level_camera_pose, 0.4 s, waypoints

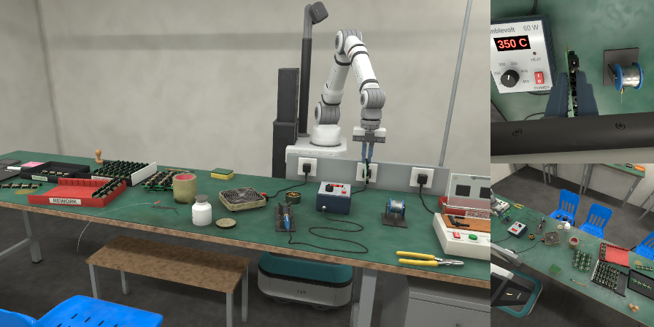R 450 373 1247, 0 100 -1, 96 0 -29, 8. Base. Camera 569, 0 30 95, 100 0 0
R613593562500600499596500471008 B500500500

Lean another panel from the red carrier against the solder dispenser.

R612593562500600499596500471000 B520500500
